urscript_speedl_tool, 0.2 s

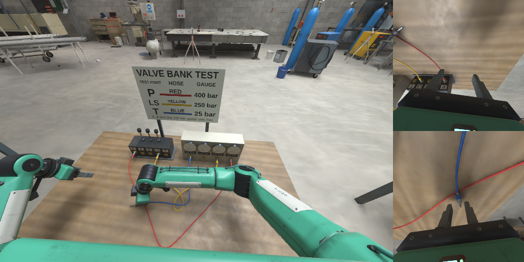R -268 657 227, -41 90 -10, 24 1 -97, 30. L -513 545 307, 15 90 40, -94 0 34, 70. Base. Camera 706, 0 68 73, 100 0 0

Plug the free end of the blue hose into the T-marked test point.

speedl(in_tool([0.020, 0.018, 0.093, 0.00, -0.02, 0.00]), a=5) # right
rq_move(185) # right
speedl(in_tool([0.000, 0.000, 0.000, 0.00, 0.00, 0.00]), a=5) # left
rq_move(93) # left
set_base([0.000, 0.000, 0.00])
